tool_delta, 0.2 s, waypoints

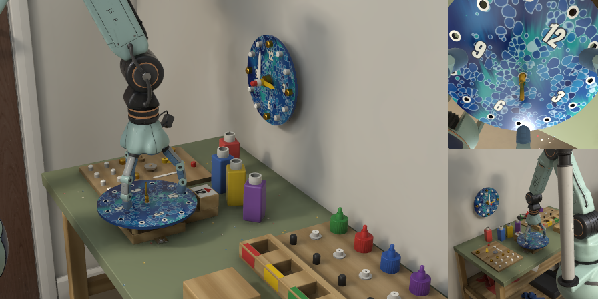R -153 689 1354, 0 100 0, 55 0 -84, 120, tips 0 -68 147, 59 34 147, -59 34 147. Base. Camera 779, 0 41 91, 100 -1 0

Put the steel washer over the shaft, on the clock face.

R503496489500500499484t500504500i490495500m509495500 B500500500
